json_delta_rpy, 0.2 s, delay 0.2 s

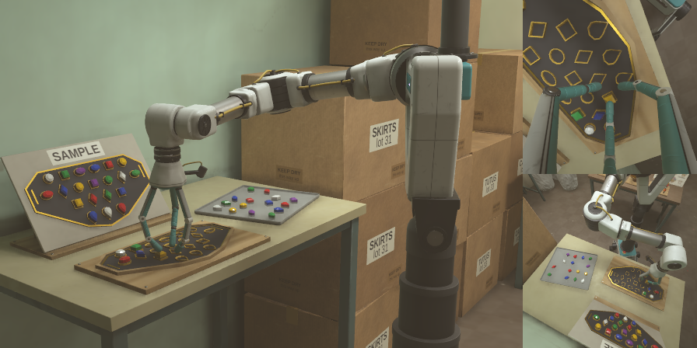R 582 -67 42, 1 0 -100, -3 100 0, 34, tips 0 -24 200, 20 12 199, -20 12 199. Base. Camera 156 1377 569, 14 -96 -23, -99 -15 0

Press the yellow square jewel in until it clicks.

{"arm": {"middle": {"middle_x": -0.2, "middle_y": 1.0, "middle_z": 0.7}}}
